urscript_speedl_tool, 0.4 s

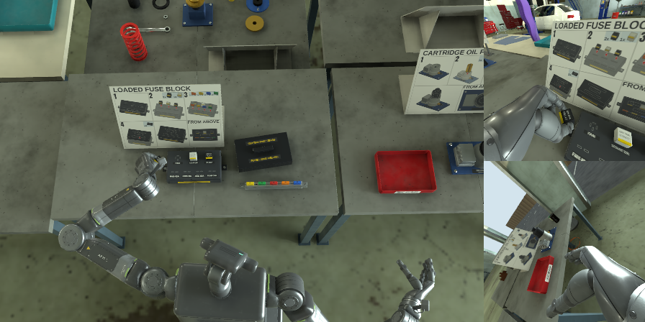R 561 1596 204, -14 24 96, 95 30 7, 96, tips 15 -12 123, 21 106 124, 4 106 125, -13 107 122, -28 104 102. L -352 1662 604, 36 86 37, 72 1 -70, 11, tips 15 -29 124, 15 -65 125, 7 -45 63, -10 -43 56, -22 -42 51. Base. Camera 1783, -2 94 34, 100 2 0

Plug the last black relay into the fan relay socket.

speedl(in_tool([0.000, 0.001, 0.001, 0.00, 0.00, 0.00]), a=5) # right
rq_move(0) # right
set_thumb([0.000, 0.000, 0.000]) # right
set_index([0.000, 0.000, 0.000]) # right
set_middle([0.000, 0.000, 0.000]) # right
set_ring([0.000, 0.000, 0.000]) # right
set_little([0.000, 0.000, 0.000]) # right
speedl(in_tool([0.038, 0.034, 0.023, 0.35, 0.00, -0.60]), a=5) # left
rq_move(255) # left
set_thumb([0.000, 0.000, 0.000]) # left
set_index([0.000, 0.000, 0.000]) # left
set_middle([0.000, 0.000, 0.000]) # left
set_ring([0.000, 0.000, 0.000]) # left
set_little([0.000, 0.000, 0.000]) # left
set_base([0.000, 0.000, 0.000])
